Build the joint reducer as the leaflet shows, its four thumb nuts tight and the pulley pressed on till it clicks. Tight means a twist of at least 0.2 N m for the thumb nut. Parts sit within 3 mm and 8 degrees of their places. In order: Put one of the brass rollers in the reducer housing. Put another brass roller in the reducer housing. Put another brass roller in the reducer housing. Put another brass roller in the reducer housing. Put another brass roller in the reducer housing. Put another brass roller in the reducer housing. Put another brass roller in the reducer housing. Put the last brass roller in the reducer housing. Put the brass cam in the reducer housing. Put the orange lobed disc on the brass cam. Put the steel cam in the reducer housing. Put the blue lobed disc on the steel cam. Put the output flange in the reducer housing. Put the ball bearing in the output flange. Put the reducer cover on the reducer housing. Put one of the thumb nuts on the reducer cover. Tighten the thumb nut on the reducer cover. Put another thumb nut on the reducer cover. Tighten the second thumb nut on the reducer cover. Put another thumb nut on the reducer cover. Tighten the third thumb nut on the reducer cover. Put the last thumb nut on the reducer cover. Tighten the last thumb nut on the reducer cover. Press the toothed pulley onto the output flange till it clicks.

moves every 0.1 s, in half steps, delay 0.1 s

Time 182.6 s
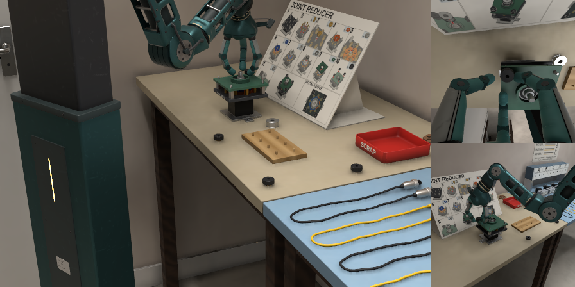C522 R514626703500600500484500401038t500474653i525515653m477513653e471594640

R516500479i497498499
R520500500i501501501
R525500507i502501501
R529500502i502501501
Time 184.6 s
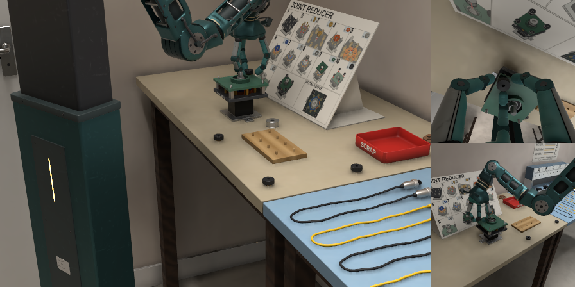C522 R519626703501600500531500405036t500474653i523513653m478513653e479590644

R501500498500412500500
R500500500499444502500m499501500
hold
hold
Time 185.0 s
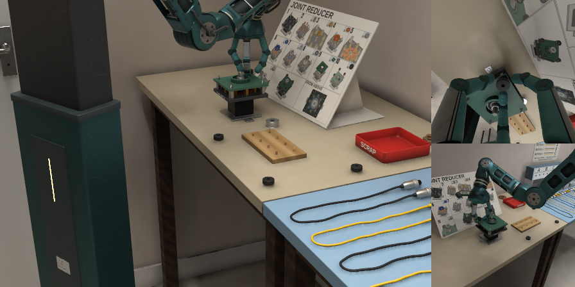C522 R520626703500600500580500440036t500474653i523513653m478513653e486585649

hold
Rt500503500i497498500m503498500
Rt500506500i495497500m505497500
hold
Rt500506500i495497500m505497500
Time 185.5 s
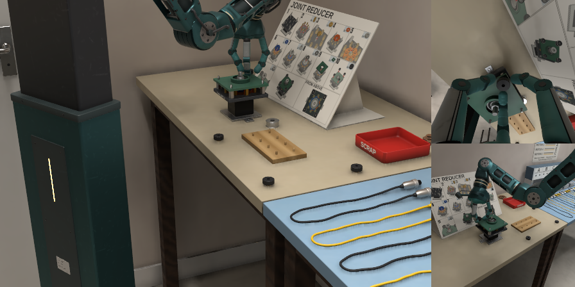C522 R520626703500600500580500440031t500476653i521512653m480512653e487585649

Rt500506500i495497500m505497500
Rt500506500i498499500m505497500
Rt500505498i494496497m505497497
Rt500514493i482490490m517490490
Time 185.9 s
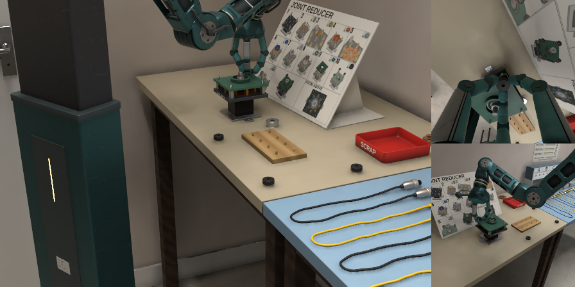C522 R520626703500600500580500440022t500482654i518510654m484509654e487585649

Rt500518489i476486484m522487485
Rt500518490i477487485
R498498499500506500500i478487487m521488487
R498498499501538498500i479488487
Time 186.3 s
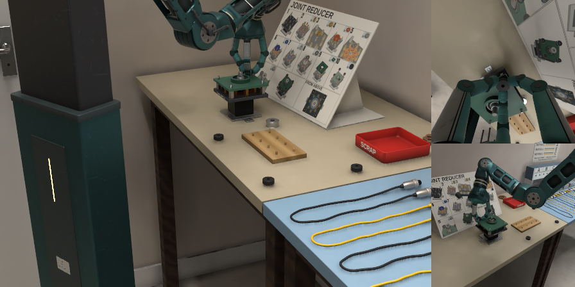C522 R520626703500600500579500439019t500482652i516509652m485509652e487585649

R500498500501574498500
R498498499500592500500
R498498499500594500500t500519490i478487486m522488486
R500500500501594498500t500521489i475485484m524486484
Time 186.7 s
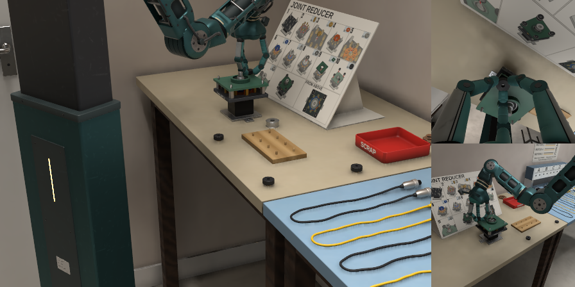C522 R520626703500600499535499406019t500482652i516509652m485508652e481589645

R500498500501594498500t500523487i472484481m527485481
R498498499501594498500t500524486i472483480m528484480
R500498500501588498500t500525486
R500498500501554498500i472483480
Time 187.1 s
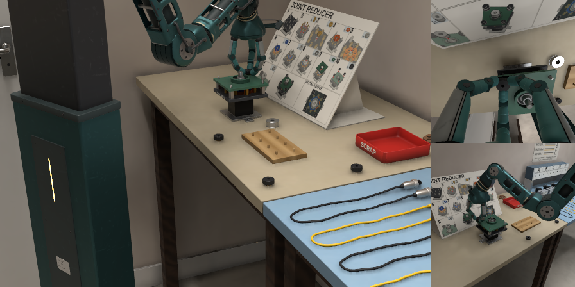C522 R520626703500600500466500406018t500482652i515509652m486508652e473593641

R500498500500518500500
R500498500500502500500t500522488i475485483m525485483
Rt500518491i480488488m519488488
Rt500514493i485490491m515491491
Rt500505498i494497498m505497498
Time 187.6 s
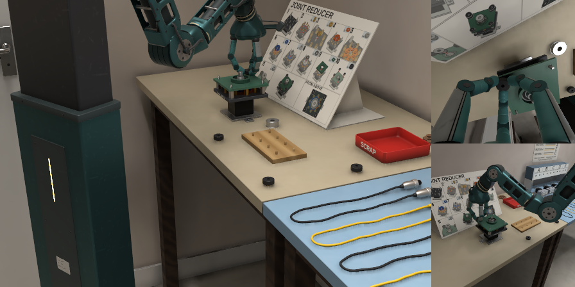C522 R520626703501600500451501413019t500482652i516509652m485509652e471594641

Rt500499500i500500499m499500500
Rt500499500i501500500
Rt500499499i501501499m499501499
Rt500498499m499501499
Rt500495500i504502500m495503500
Rt500495500i505503500m495503500
Ri504502500
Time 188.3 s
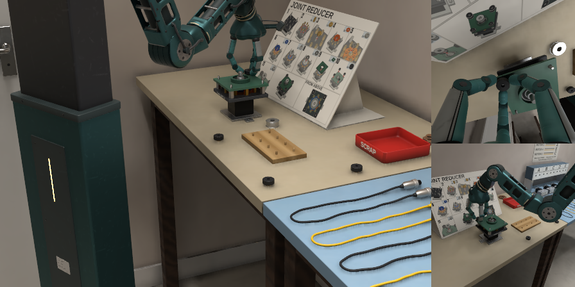C522 R520626703501600500452501413029t500476652i519511652m481511652e471594641

Ri502501500
hold
hold
R500500500500460500500
R500500500499422502500
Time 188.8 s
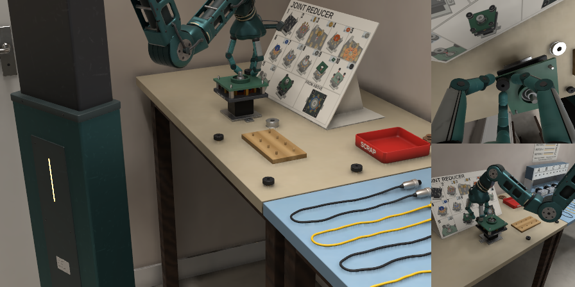C522 R519626703501600500455500411035t500474652i522513652m478513652e471594641

R501500498500408500500
R501500498500406500500
R502500501500406500500
R502500501500406500500
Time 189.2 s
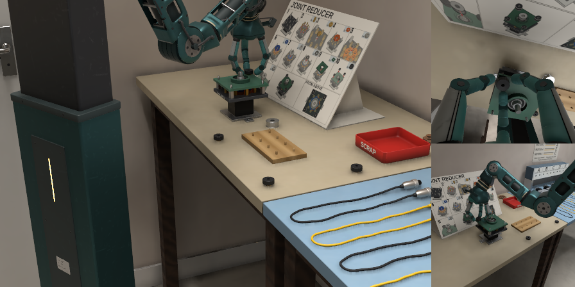C522 R520626703501600500514500401035t500474652i522513652m478513652e477592642

R502500501499406502500
R500500500499414502500
R500500500500446500500m499500501
hold
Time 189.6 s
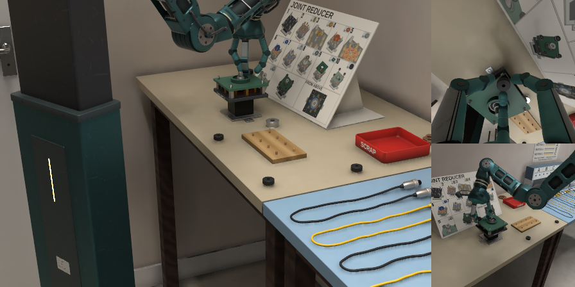C522 R520626703501600500575499433034t500474652i522513652m478513652e485586648

R500498500499498502500
hold
R500500500
Rt500502500i498499500m503498500
Rt500504500i496498500m505497500
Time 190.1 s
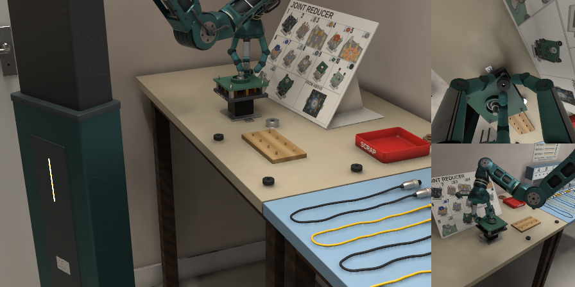C522 R520626703500600500580500440035t500474652i522513652m477513653e487585649

Rt500504500
Rt500504500i496498500m505497500
Rt500504500i496498500m505497500
Rt500504500i496498500m505497500
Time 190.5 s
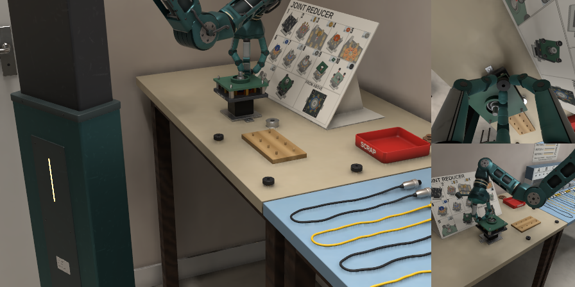C522 R520626703500600500580500440025t500479652i518511652m482510653e487585649

Rt500504500i501500500m500500499
Rt500504498i494496497m507496496
Rt500513494i482490490m519489489
Rt500521488i472484481m529484480
R500500500500506500500t500522487i470483479m530483478
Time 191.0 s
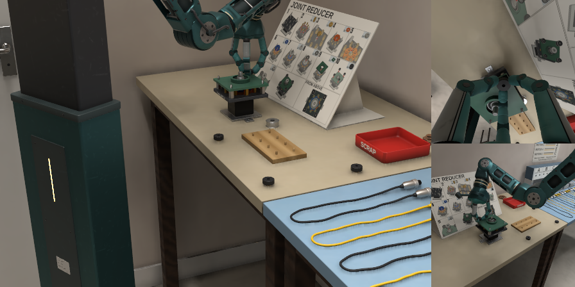C522 R520626703500600500580500440021t500482652i517510652m484509653e486585649

R502498501501540498500
R502498501501576498500
R503498500500592500500
R503498500502594501500m529484479
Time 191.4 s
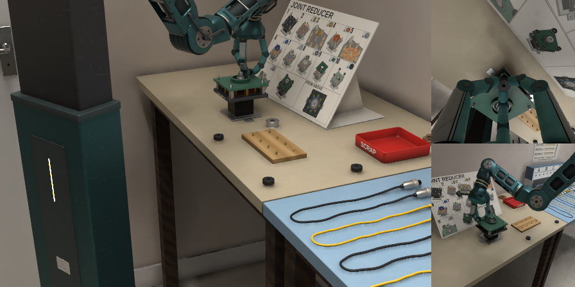C522 R519626703501600500559499419018t500483651i516509652m486508652e483588646

R501498498501594498500
R501498498501594498500
R501498498501594498500
R502498497501586498500
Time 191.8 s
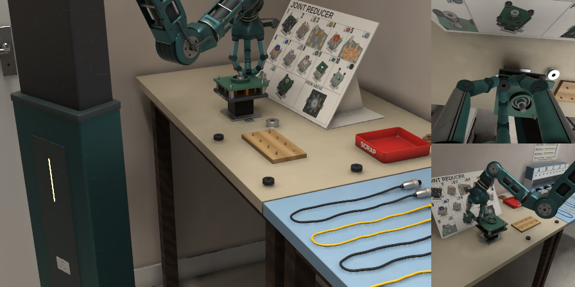C522 R519626703500600500491500400018t500483651i516509652m486508652e475593642

R502498497501554498500
hold
hold
hold
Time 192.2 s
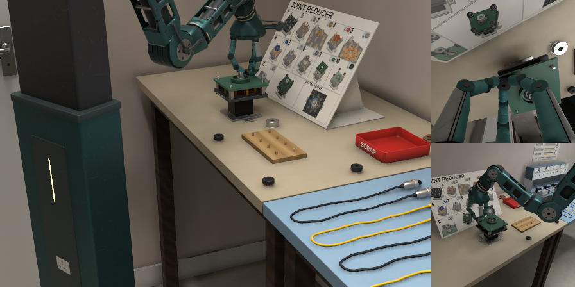C522 R520626704501600501451501413018t500483651i516509652m486508652e471594641

Rt500511495i484491492m516491492
Rt500499500i499500500m501500500
Ri501500500m499500500
Rt500499499i501501499m499500499
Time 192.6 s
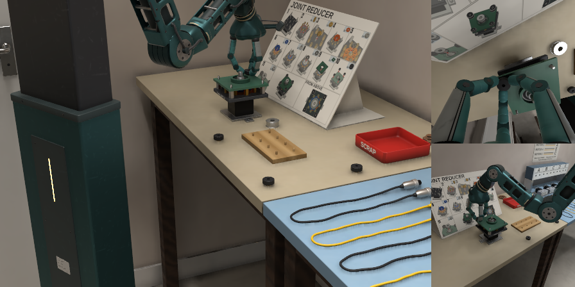C522 R520626703501600501451501413021t500481652i517510652m484509653e471594641

Rt500499499i502501499m499500499
R498500499499500502500t500498500i502501500m499500499
R498500499t500494500i504502500m495503499
Rt500494501i503502501m495503500
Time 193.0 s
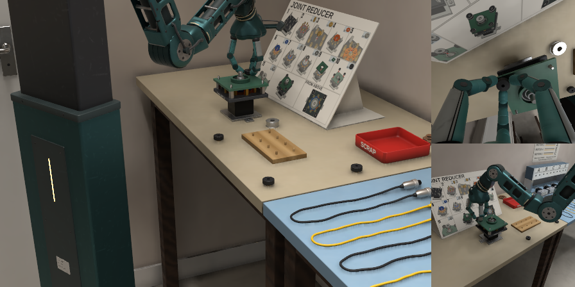C522 R520626703501600501451501413026t500479651i519511652m482510652e471594641

Rt500497501
Rt500499501m499501501
Ri501501500
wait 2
R500500500500460500500
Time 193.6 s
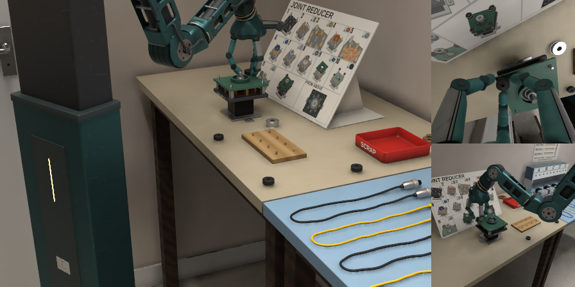C522 R520626703500600500451500413035t500474653i522513652m478513653e472594641

R500500500498420499500
R501500498500408500500
R501500498499406502500
R502500501500406500500
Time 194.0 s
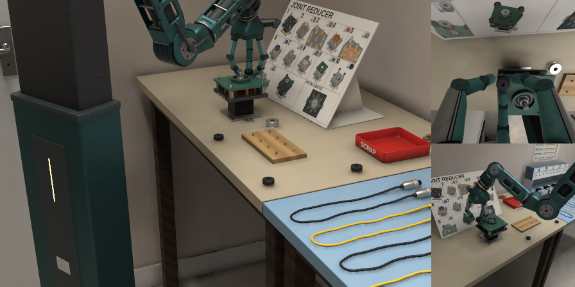C522 R519626703501600500496500400035t500474653i522513652m478513653e475593642

R502500501500406500500
R502500501500406500500
R500500500499412502500
R500500500499446502500
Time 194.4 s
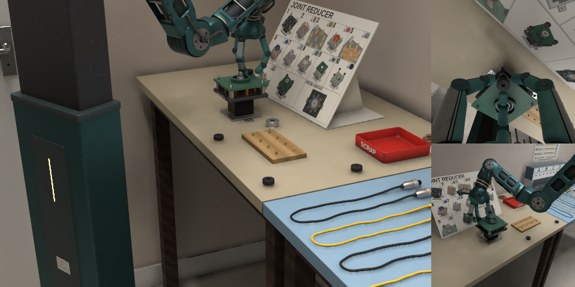C522 R520626703501600500563499422034t500474653i522513652m479512653e484588647

hold
hold
hold
R500500500500500500500t500505500i496498500m505497500
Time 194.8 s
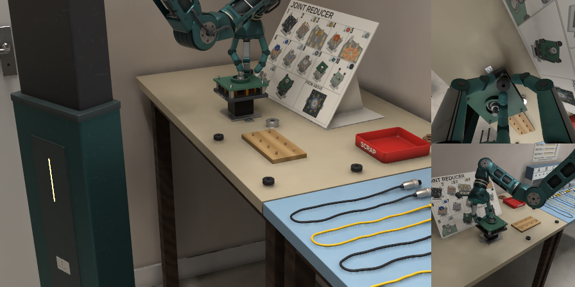C522 R520626703501600500580499440035t500474653i522513652m478513653e486585649

hold
Rt500505500i496498500m505497500
Rt500505500i496498500m505497500
Rt500505500i496498500m505497500
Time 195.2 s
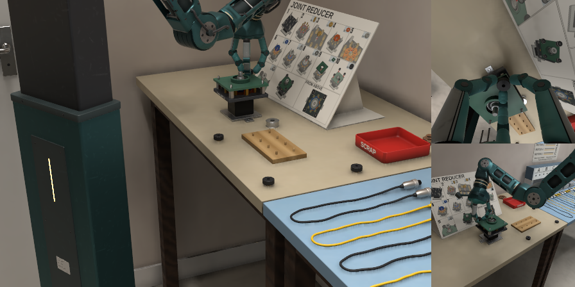C522 R520626703501600500580500440025t500479653i519511652m483510653e486585649

Rt500501500i496498500m501499500
Rt500506497i494496497m507496496
Rt500515493i483490490m519489489
R500500500t500523488i474485482m527484481
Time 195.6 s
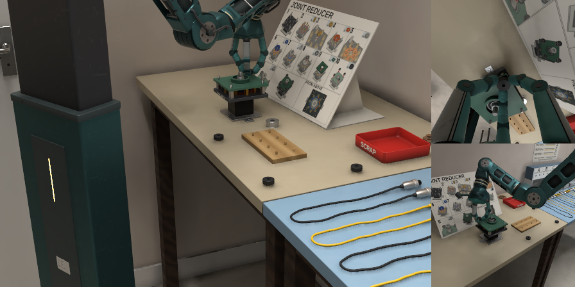C522 R520626703501600500580499440021t500481653i517510653m484509653e486585649

Rt500518491i479488487m522487486
R502498501500522500500
R503498500500560500500
R501498498501586498500t500518491i478487486m523487485
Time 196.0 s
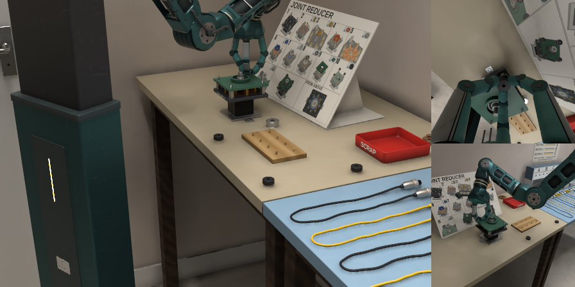C522 R519626703500600500579499438018t500483652i516509652m486508652e486586649

R501498498501594498500t500520488i475485483m526485482
R501498498501594498500t500523487i472484481m528484480
R501498498501594498500t500524486i471483479m529483478
R501498498501594498500
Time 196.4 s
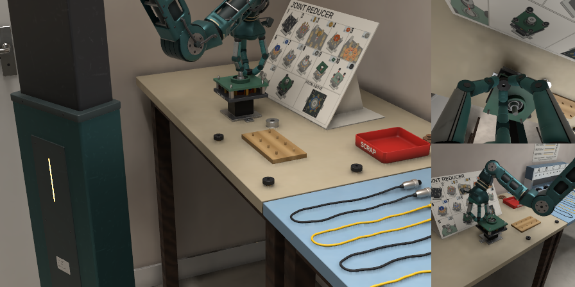C522 R519626703500600500518500402018t500483652i516509652m486508652e478591643

R502498497500594500500t500523487
R502498497501574498500
R501498496501536498500
Rt500521489i474485482m526485482
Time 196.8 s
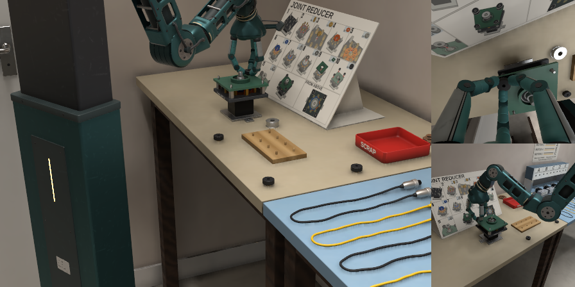C522 R520626704500600500455500411018t500483652i516509652m486508652e472594641

Rt500523487i471483479m529484479
hold
Rt500512494i484491491m516491491
Rt500500501i500500501m501500500
Rt500499500i501500500m499500500
Rt500499500i501501500m499501500
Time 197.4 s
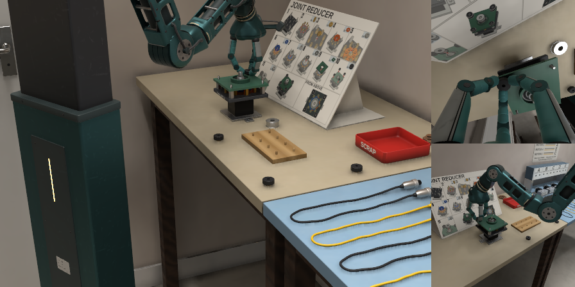C522 R520626703500600501451501413020t500482653i517510652m485509653e471594641

R501500498t500499499i501501499m499500499
Rt500498499i502501499m499501499
Rt500494499i505503500m494504499
Ri504502500m493504499
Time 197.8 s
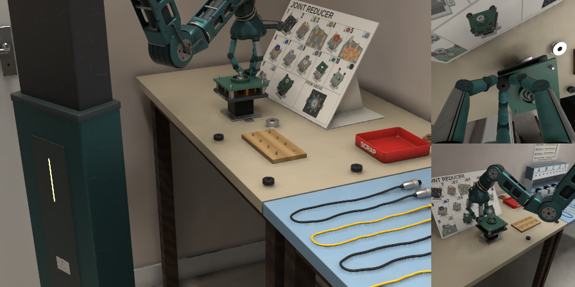C522 R520626703501600501451501413024t500480653i518510652m483510653e472594641

Rm495503500
Rm499501500
hold
hold
R498500499500460500500
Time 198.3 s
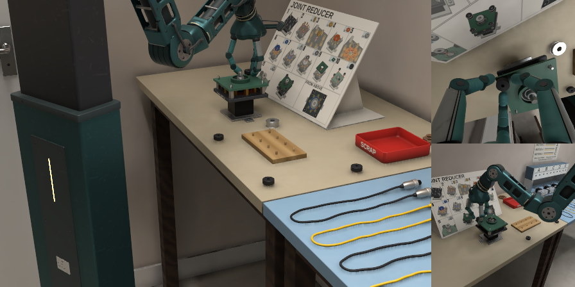C522 R520626703500600500451500413035t500474652i522513652m477513652e472594641

R498500499500420500500
R503500500500408500500
R503500500500406500500
R502500501500406500500
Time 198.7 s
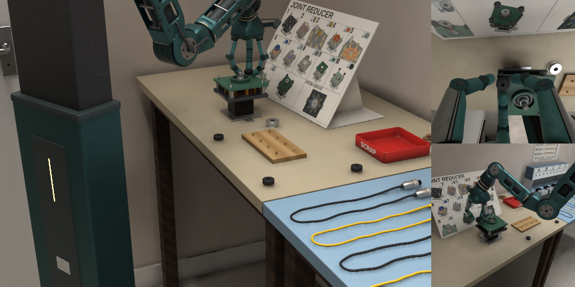C522 R520626703501600500496500400035t500474652i522513652m477513652e475592642

R500500500500406500500
R500500500499406502500
R500500500499414502500
R502500501500446500500m499501501
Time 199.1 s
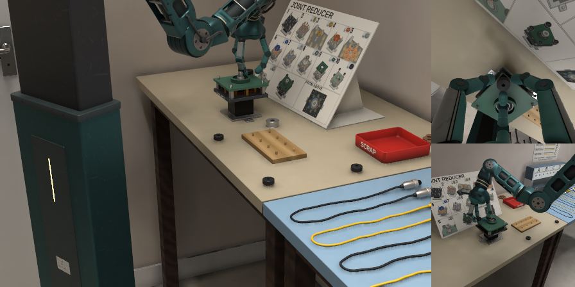C522 R520626703501600500563500423034t500474652i522513652m479512652e484588647

hold
hold
hold
Rt500504500i497498500m505497500
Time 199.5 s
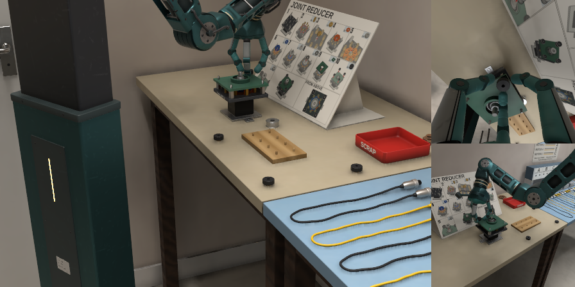C522 R520626703501600500580500440035t500474652i522513652m477513653e486585649

R500500500
Rt500504501i497498501m505497500
Rt500504501i496498501m505497500
Rt500505500i496498500m505497500
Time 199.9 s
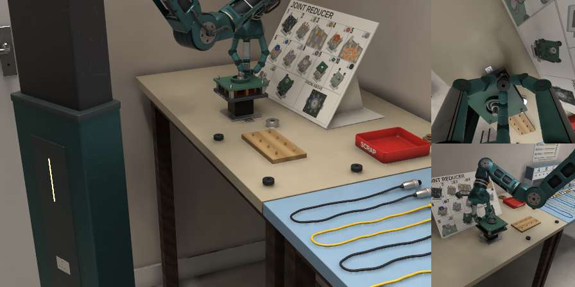C522 R520626703501600500580500439027t500478652i519511652m482511653e486585649

Rt500506500i495497500m505497500
Rt500505498i494496497m506497497
Rt500514493i482490490m517490490
Rt500522487i472484480m527484480
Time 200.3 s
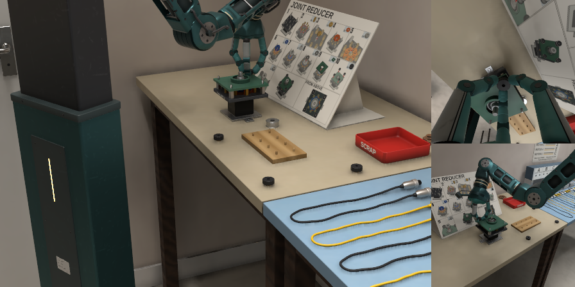C522 R520626703501600500580500439021t500481653i517510653m485509653e486585649

Rt500524486i470483478m530483478
R500498500500520500500
R501498498500558500500t500517491i477487486m523487485
R501498498500586500500t500516492i479488487m522488486
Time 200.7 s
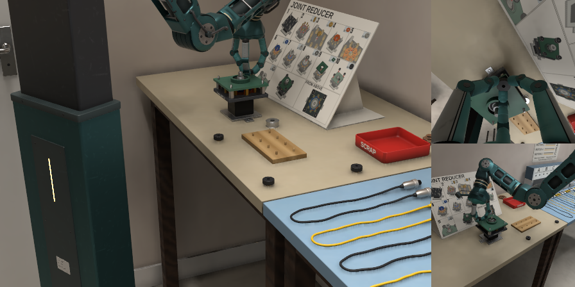C522 R520626703501600500576500435018t500483652i516509652m485508652e486586649

R500498497500594500500
R500498497501594498500t500519490i476486484m525486483
R500498497501596498500t500521489i473485482m527484481
R500498497501596498500t500523487i471484480m530483478
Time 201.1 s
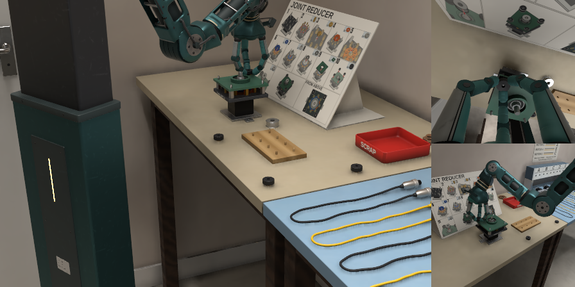C522 R520626703500600500510500401019t500482652i516509652m485509652e478591643

R500498497501596498500
R498498499501574498500
R499498502501536498500
hold
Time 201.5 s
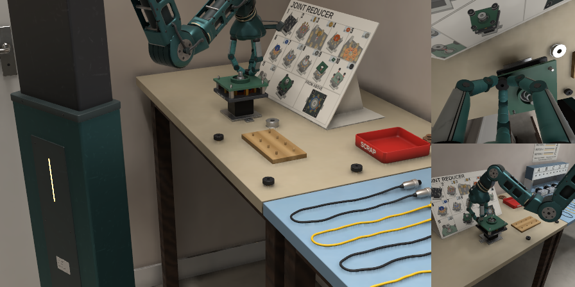C522 R519626703500600500453500412018t500481652i514508652m486508652e472594641

hold
R502498501500502500500t500519490i479488486m522487485
Rt500507497i492496496m508495496
Rt500499500i501500500m499500500
Rt500499500
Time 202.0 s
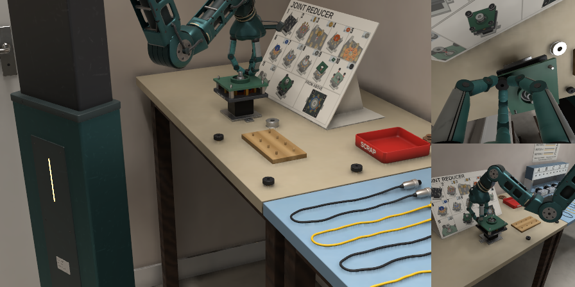C522 R519626703500600501452501412018t500480653i515508652m486508652e471594641

Rt500499500i501501500m499501500
Rt500498499i501501499m499501499
Rt500495499i505503499m494503499
Rt500495500i506503500m493504499
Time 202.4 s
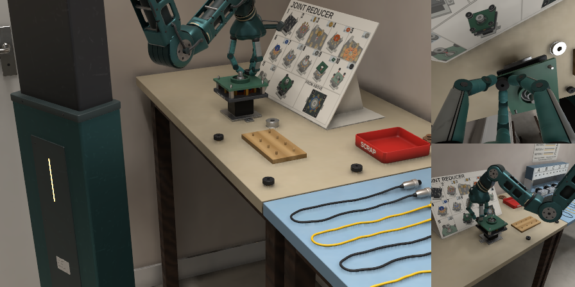C522 R520626703500600501452501413024t500478653i517510652m483510653e471594641

Rt500498500m494503500
R500500500i502501501m498501501
hold
hold
R500500500500492500500
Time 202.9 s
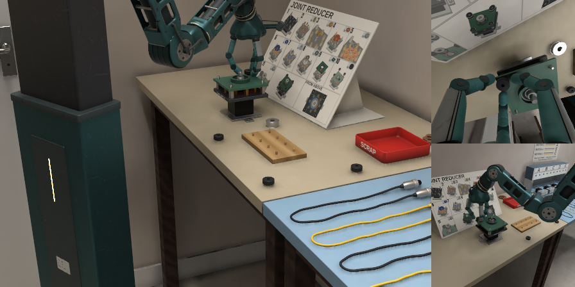C522 R520626703500600501452501413035t500474652i522513652m477513653e471594641

R500498500500484500500
R500490500500488500500
R500482500
R501478498
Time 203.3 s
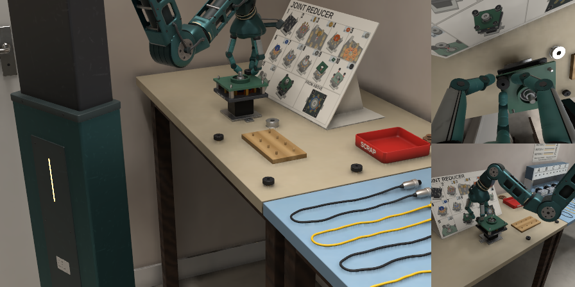C522 R520624703501600501458501409035t500474652i522513653m478513653e472594641

R501478498
R500476500
R500476500
R500486500
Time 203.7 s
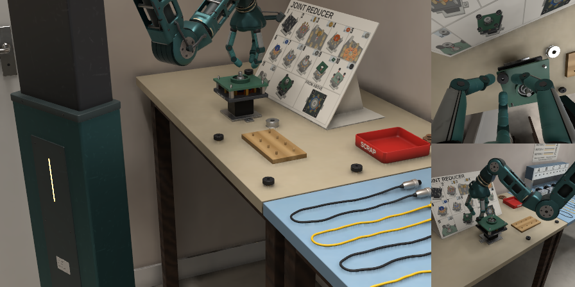C522 R520619703501600501458501409035t500474652i522513653m478513653e473593642

hold
hold
B500500498
B499500493
B499500485
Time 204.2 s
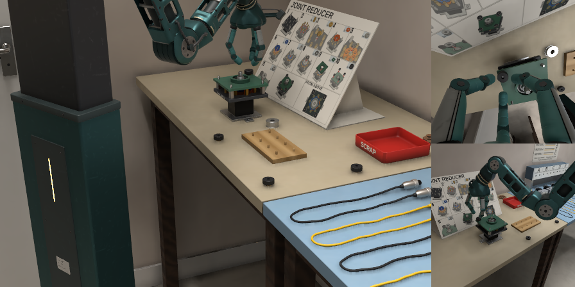C522 R520618703500600501458501409035t500474652i522513653m478513653e474592643

R498498499 B498500477
B497500470
R501500498 B496500463
B496500456
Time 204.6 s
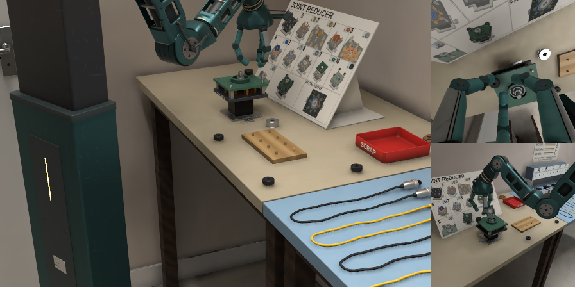C522 R525618697501600501453501412035t500474652i522513653m478513653e476592640

R501500498 B495500450
B494500444
B494500439
B494500434
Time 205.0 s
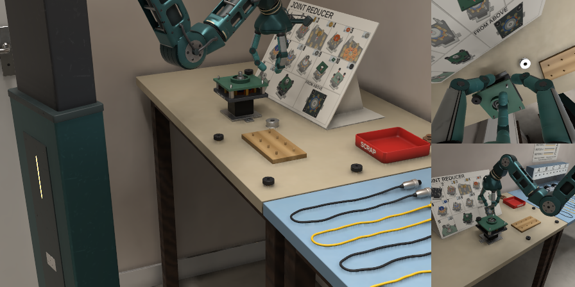C522 R537618681500600500440501420035t500474652i522513652m478513653e480592632

B493500429
R501500498 B492501425
B492501422
B492501421
